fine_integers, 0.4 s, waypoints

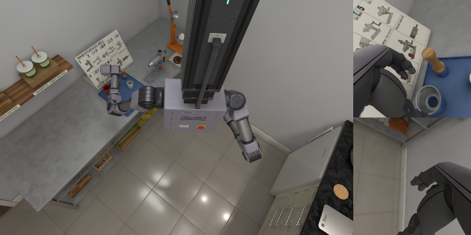R 201 -386 56, -15 -36 -92, 93 26 -25, 96, tips 15 -12 123, 26 105 124, 5 106 125, -16 106 122, -40 102 103. L 526 536 122, 0 0 -100, -100 -4 0, 71, tips 15 -4 124, 24 -90 125, 5 -90 125, -11 -40 66, -27 -38 59. Base. Camera -543 144 1475, 46 -6 -88, -1 -100 7
20135,-38617,5556,17651,24134,-5828,9600,1502,-1209,12305,2592,10545,12443,500,10635,12531,-1610,10622,12173,-3973,10204,10317,52571,53574,12220,22593,-21769,-22,7147,1515,-354,12408,2445,-9015,12521,500,-8988,12480,-1129,-3984,6578,-2709,-3780,5916,0,0,0

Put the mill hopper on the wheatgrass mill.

20132,-38597,5544,17655,24139,-5822,9600,1499,-1201,12307,2591,10539,12445,500,10631,12533,-1610,10615,12175,-3972,10200,10320,52537,53632,6244,22682,-21852,-58,7193,1522,-360,12410,2453,-8998,12522,500,-9003,12482,-1135,-3982,6587,-2719,-3756,5893,9,-5,-1
